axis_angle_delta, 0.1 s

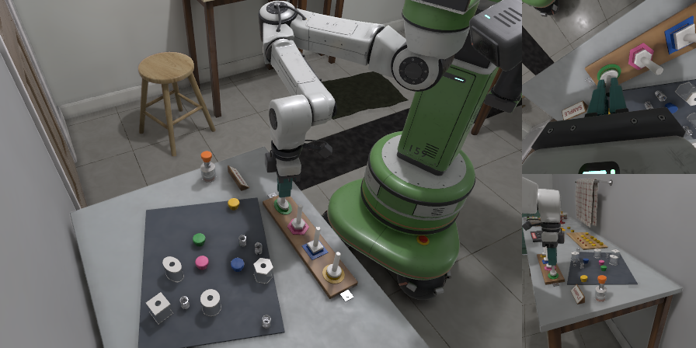R 650 -137 78, 0 0 -100, 65 76 0, 10. Base. Camera 1213 256 802, -55 -46 -70, -64 77 1

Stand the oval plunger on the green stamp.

position: 0.0 0.0 -0.3; rotation: -0.27 0.96 -0.10 0.1; gripper: 0.7
